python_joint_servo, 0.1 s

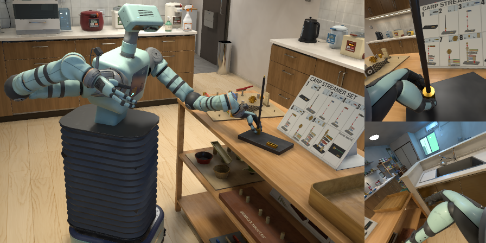R joints -65 53 100 131 128 -56 99, 296 -479 342, 72 57 -39, 53 -82 -21, 81, tips 13 -10 103, 18 89 104, 3 90 105. L joints 61 11 -29 79 26 -116 155, 676 85 40, 55 -22 -81, -38 -93 0, 20, tips 13 -22 105, 20 -55 106, 5 -56 105. Torso joints 166. Base. Camera 748 -1523 732, -24 89 -39, 96 27 3
right.servo_j([-1.136, 0.918, 1.753, 2.282, 2.231, -0.982, 1.732])
right.gripper.move(0.081)
right.move_thumb(0.013, -0.010, 0.103)
right.move_index(0.018, 0.089, 0.104)
right.move_middle(0.003, 0.090, 0.105)
left.servo_j([1.070, 0.193, -0.515, 1.384, 0.450, -2.028, 2.698])
left.gripper.move(0.020)
left.move_thumb(0.013, -0.022, 0.105)
left.move_index(0.020, -0.055, 0.106)
left.move_middle(0.005, -0.056, 0.105)
torso.move(0.166)
base.move(0.000, 0.000, 0.000)

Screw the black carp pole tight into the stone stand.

right.servo_j([-1.137, 0.917, 1.756, 2.285, 2.231, -0.982, 1.735])
left.servo_j([1.055, 0.292, -0.566, 1.459, 0.523, -1.911, 2.582])
left.gripper.move(0.004)
left.move_thumb(0.014, -0.040, 0.099)
left.move_index(0.019, -0.046, 0.103)
left.move_middle(0.005, -0.048, 0.102)
